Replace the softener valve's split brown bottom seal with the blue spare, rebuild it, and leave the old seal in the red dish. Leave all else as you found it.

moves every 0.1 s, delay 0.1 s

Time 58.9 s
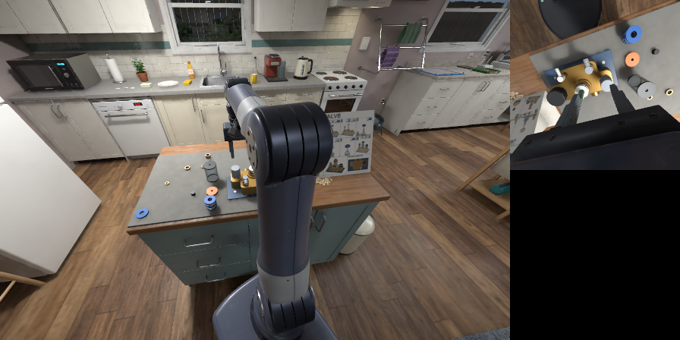C542 R492600381499600500401499485057e512532300

R517501513
R509501506
R503500502
hold
hold
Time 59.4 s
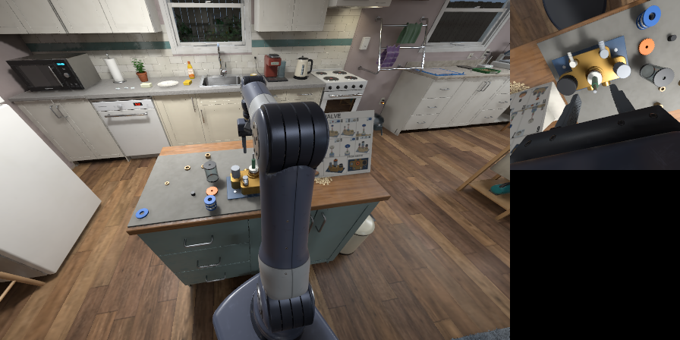C542 R501601388500600500401500485057e513534305

R501515499
R501531500
R500541501
R500542500
R500534499
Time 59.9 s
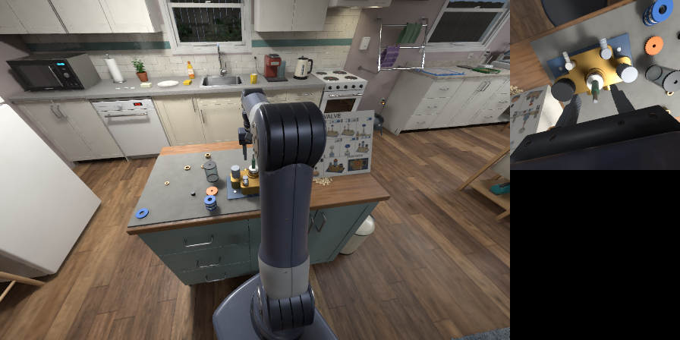C542 R501612388500600500401500485057e513534307

R500523500
R500513500
R501506499
R501501499
hold
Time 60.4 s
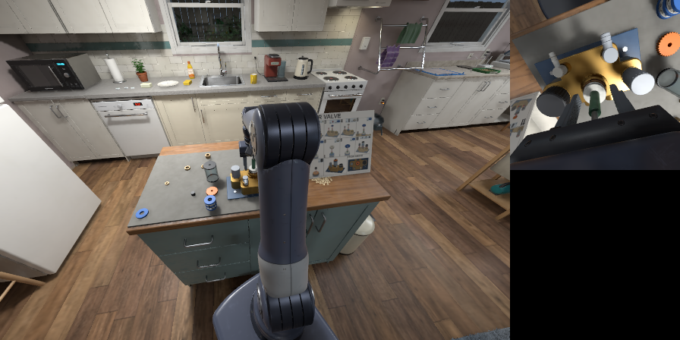C542 R501624388500600500401500485057e513536310

R500499500500500500460
R500499500500500500460
R500500499500500500460
R500500499500500500460
R500500499500500500490
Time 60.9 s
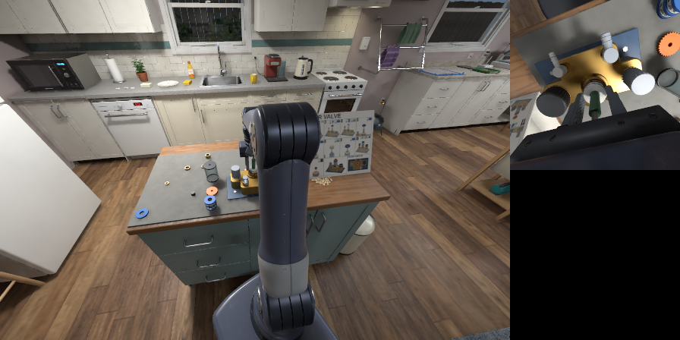C542 R501624388500600500401500485041e513536310

R501500500500500500490
R501500500500500500490
hold
R500500499
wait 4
R500489499
R500478499
R501473499
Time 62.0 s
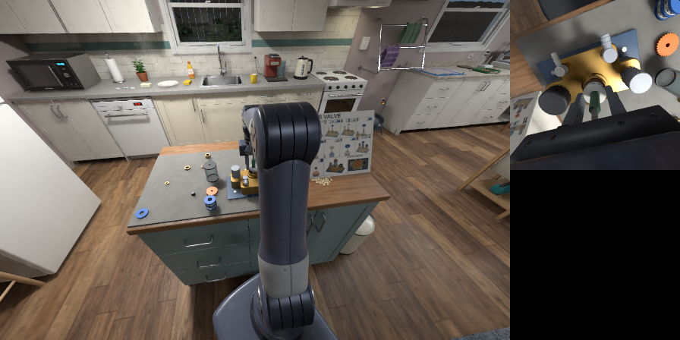C542 R500621388500600500401500485040e513535309

R501473499
R501473499
R500472500
R500468499
R498467497
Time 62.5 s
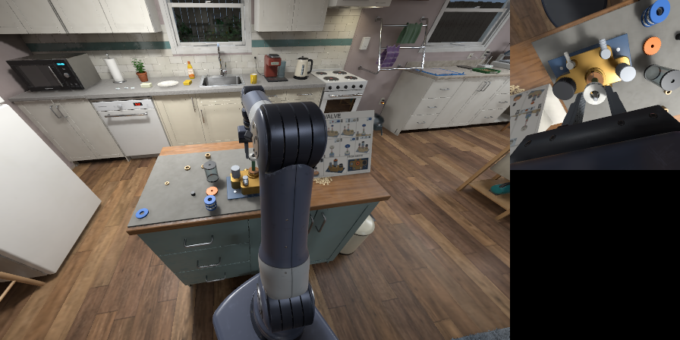C542 R501606388500600500401500485040e513534306

R489476493
R478491487
R465505479
R455514473
R449518470
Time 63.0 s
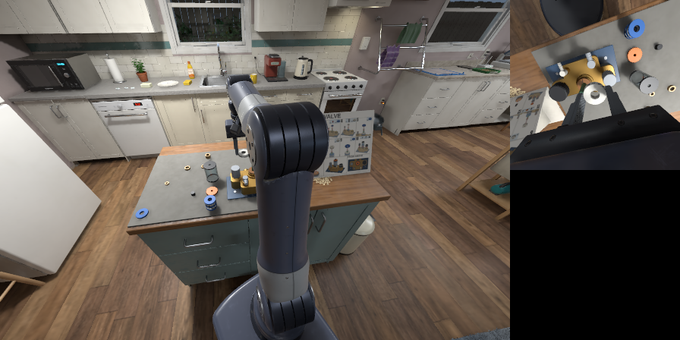C542 R488600381501600500401501485040e511532301

R448518470
R448519469
R448520469
R447520469
R449522470
